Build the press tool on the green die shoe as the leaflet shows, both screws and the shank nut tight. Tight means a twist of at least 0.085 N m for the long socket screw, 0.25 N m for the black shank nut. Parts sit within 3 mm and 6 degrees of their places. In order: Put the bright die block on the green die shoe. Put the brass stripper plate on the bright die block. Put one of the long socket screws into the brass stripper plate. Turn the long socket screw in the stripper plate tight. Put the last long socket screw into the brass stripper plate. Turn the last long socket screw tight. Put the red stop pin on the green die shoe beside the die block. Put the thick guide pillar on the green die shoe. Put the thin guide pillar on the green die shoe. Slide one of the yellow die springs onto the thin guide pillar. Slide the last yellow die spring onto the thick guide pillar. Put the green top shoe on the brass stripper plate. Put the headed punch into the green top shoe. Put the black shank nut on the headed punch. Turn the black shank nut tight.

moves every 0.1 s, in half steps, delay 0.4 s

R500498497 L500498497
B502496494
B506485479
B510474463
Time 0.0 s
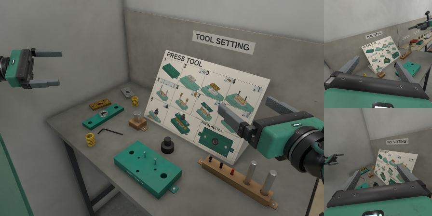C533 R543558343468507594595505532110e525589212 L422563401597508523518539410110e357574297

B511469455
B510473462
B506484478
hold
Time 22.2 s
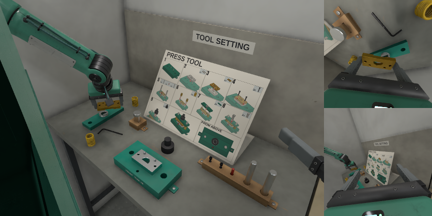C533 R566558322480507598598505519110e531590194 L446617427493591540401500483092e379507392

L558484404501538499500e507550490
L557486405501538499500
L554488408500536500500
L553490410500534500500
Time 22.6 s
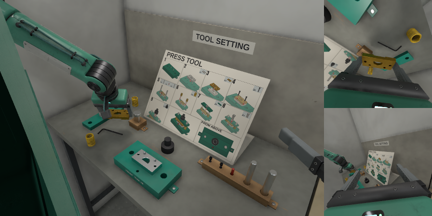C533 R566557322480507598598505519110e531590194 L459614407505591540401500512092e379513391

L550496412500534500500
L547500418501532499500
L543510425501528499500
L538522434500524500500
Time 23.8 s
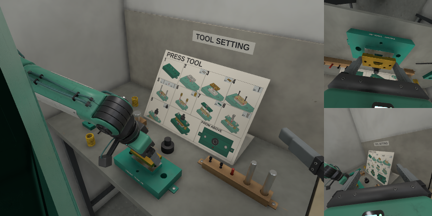C533 R566557322480507598598505519110e531589194 L486620363527591530425500567092e388548379

L501504499499500501500
L501506499
L500504500
L499504499
L499506499500500500500
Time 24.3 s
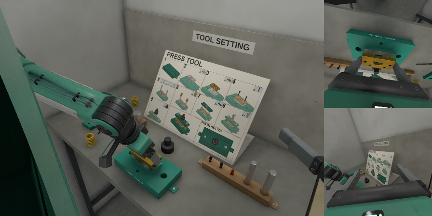C533 R566558322480507598598505519110e531589194 L486620363527591530425500566092e388548379

L498506496
L499506499
L500508497500500500500
L500506497
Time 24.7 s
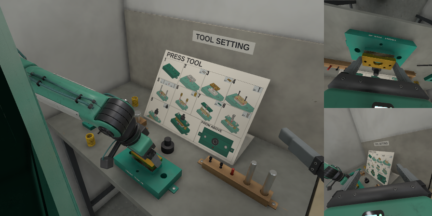C533 R566558322480507598598505519110e531589194 L487622364527592530425500566092e388548379

hold
hold
L499500499500500500510
L499494499
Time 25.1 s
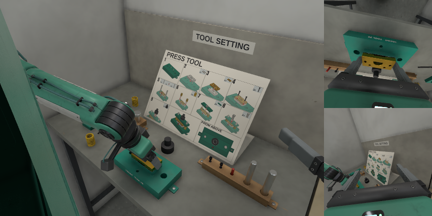C533 R566558322480507598598505519110e531589194 L487625364526592529425500567092e388549379

L500474497
L506452497499498501489
L528442499494488506500
L557444501489476509486
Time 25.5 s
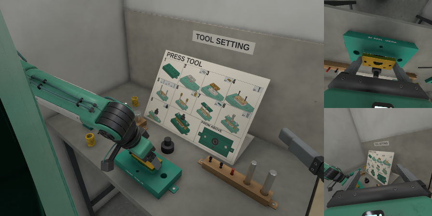C533 R566558322480507598598505519110e531589194 L487625364527592529425501567100e388549378

L576460501486470509500
L582474501485468510487
L581486499485468510500
L579492501483468509487
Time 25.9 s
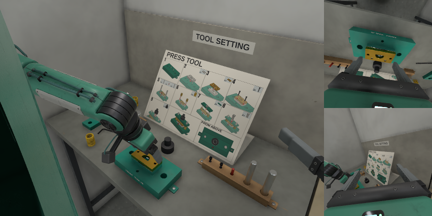C533 R565557322480507598598505519110e531589194 L489617364524593528423500564091e391549380

L581494499482468508500e604542480
L581496499483468506487e601532480
L583502499483468503500e597528476
L582510498483470503491
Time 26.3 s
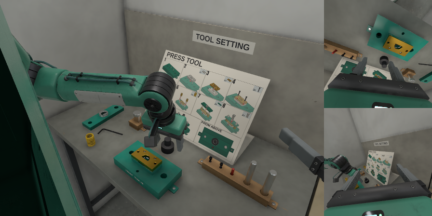C533 R566558322480507598598505519110e531589194 L506611365511597522410500544065e411564377

L574520498483472503500
L562528498486476500500
L540538499492484500500
L517540500497492500500
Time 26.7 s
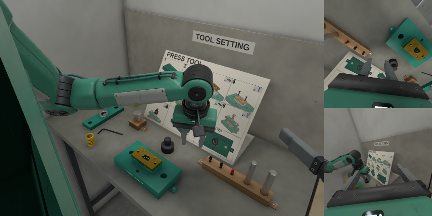C533 R566558322480507598598505519110e531589194 L524611365502599510402500521039e432572372

L504526501
L500508500500500497500
hold
hold
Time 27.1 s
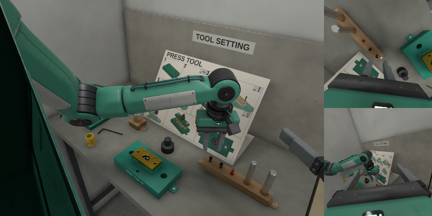C533 R566558322480507598598505519110e531589194 L538617365499600500400499504030e446575366

hold
hold
L499500499
hold
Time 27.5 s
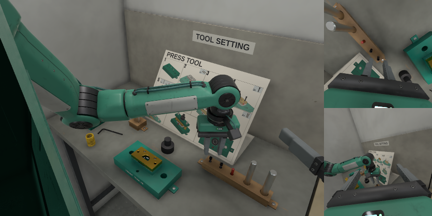C533 R566557322480507598598505519110e531589194 L538621366500600500400500503030e446576365

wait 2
L496514502500500500497
L496530504501500501494
L496534502
L497526500501500499500
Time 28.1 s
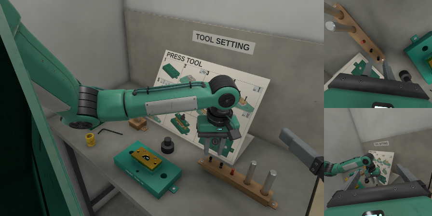C533 R566557322480507598598505519110e531589194 L539621366500600500400500503030e446576365

L499514499
hold
hold
L499498499500500500476
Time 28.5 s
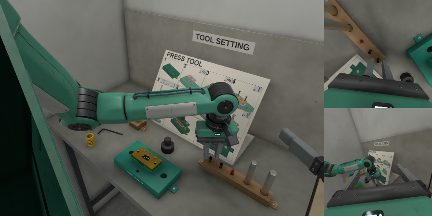C533 R566558322480507598598505519110e531589194 L538627366499600500400499503024e446576364

hold
hold
hold
hold
hold
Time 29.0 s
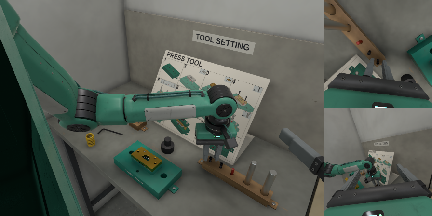C533 R566557322480507598598505519110e531589194 L538628366500600500400500503024e445577364

L499472499
L496446499
L483430500500492500500
L468426502500482500500e482490516
L449440501500474500500
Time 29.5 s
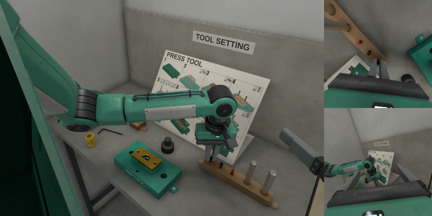C533 R566557322480507598598505519110e531589194 L538628366500600500400500503009e445577364

L434456503499466501500
L428472503499462501500e443502501
L429476505500460500500e438486521
L431482503500462500500e436470536
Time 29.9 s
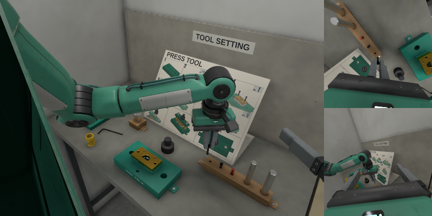C533 R566557322480507598598505519110e531589194 L534613367500600501400500494009e443575366

L431484503499462501500e433462541
L429486505499462501500e431462531
L429488505500460500500e432476513
L429490502500460500500e433486495
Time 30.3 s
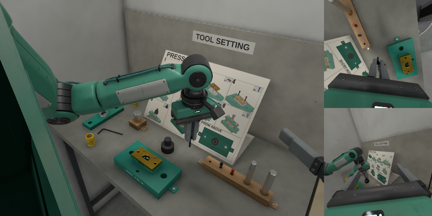C533 R566557322480507598598505519110e531589194 L519607368500600501406500466009e430574368

L431494500499462501500
L429496502499462501500
L431500503500462500500
L431508503500462500500
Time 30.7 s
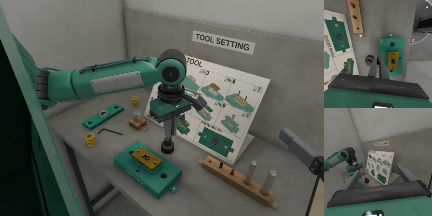C533 R566558322480507598598505519110e531589194 L504605369500600500420500440009e415567374

L436520503501464501500
L453532503501474501500e455502466
L473538499500486500500e475510468
L489526497e490508482
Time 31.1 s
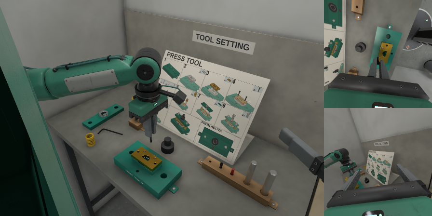C533 R566558322480507598598505519110e531589194 L490604369500600500437499422009e399564370

L496508499
hold
hold
L500498497
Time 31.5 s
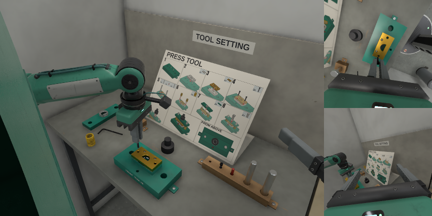C533 R566557322480507598598505519110e531589194 L480611370499600499454499411009e389564364

hold
hold
L503498497
hold
L500498497
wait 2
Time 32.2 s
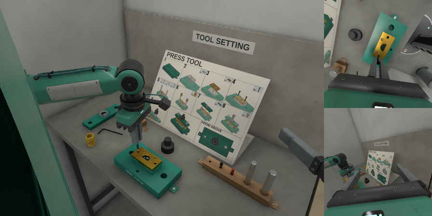C533 R566557322480507598598505519110e531589194 L480612370499600500454499411009e388564363

L498500496
L498504496
L498508493
L498510493
L498510496
L499510499
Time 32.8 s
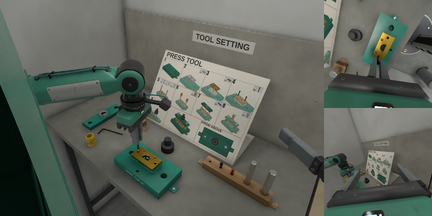C533 R566557322480507598598505519110e531589194 L480612370499600500454499411009e388564363

L499510499
L500508497
L500508497
L499510499
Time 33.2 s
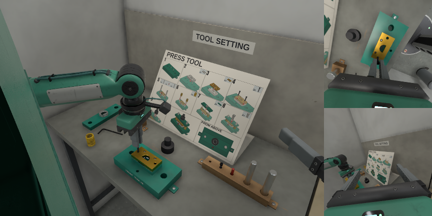C533 R566557322480507598598505519110e531589194 L480615369499600500454499411009e388565362

L499510499
L500508497
L500508497
L499510499
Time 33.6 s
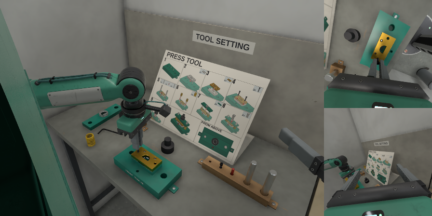C533 R566557322480507598598505519110e531589194 L480617369499600500454499411009e388566361

L499510499
L500510497
L500510497
L500510497
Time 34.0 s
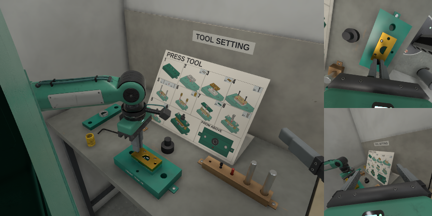C533 R566557322480507598598505519110e531589194 L480620369499600500454499411009e388566360

L499506499
hold
L500498497
hold
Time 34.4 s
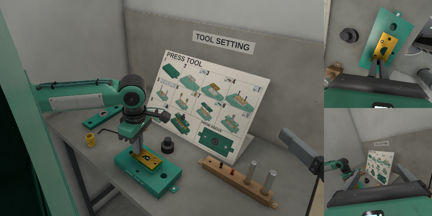C533 R566557322480507598598505519110e531589194 L480622369499600500454499411009e388567360

hold
hold
hold
L500498497500534500500
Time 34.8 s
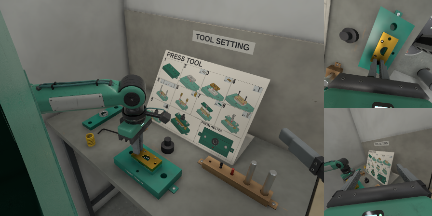C533 R566558322480507598598505519110e531589194 L480622369499600500454499411009e388567359

L500498497500570500500
L500498497500594500500
L500500497500606500500
L500500497500612500500
L500500497501616499500
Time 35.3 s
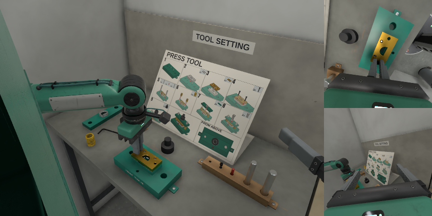C533 R566557322480507598598505519110e531589194 L480622369499600500446499416009e388566361

L500500497501616499500
L500500497501614501500
L500500497501614501500
L500500497500616500500
